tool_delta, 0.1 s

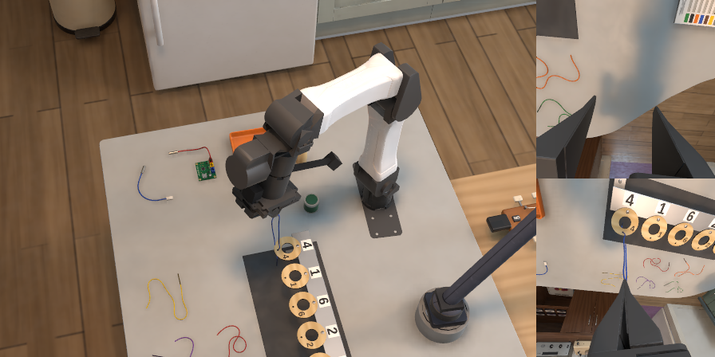R 19 1221 758, -22 96 -17, 61 0 -79, 0. L -3 1330 293, 0 100 1, 11 1 -99, 75. Camera 1438, 0 83 56, 100 0 0

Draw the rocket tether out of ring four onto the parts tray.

R497500484500493500500
